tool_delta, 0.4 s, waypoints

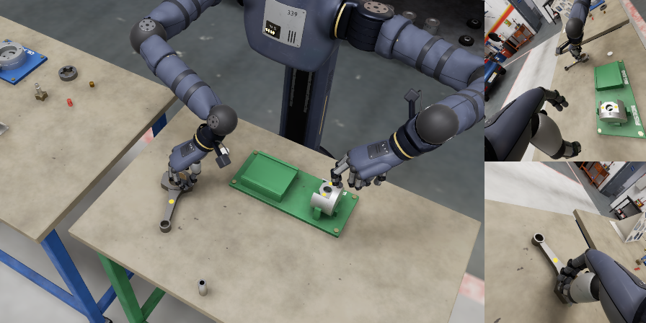R -135 1042 765, 3 100 0, -98 3 -22, 0, tips 15 42 124, 24 57 126, 6 57 125, -10 40 66, -21 39 59. L 253 854 635, 0 100 1, 100 0 -1, 67, tips 15 -6 124, 23 -88 125, 6 -87 126, -10 -40 66, -21 -39 59. Camera 1089, 0 78 63, 100 0 0

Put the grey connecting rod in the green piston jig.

R496507488500500499518t500485500i500510500m500510500r500500500l500500500 L500500500500500500499t500501500i500500500m500499500r500500500l500500500
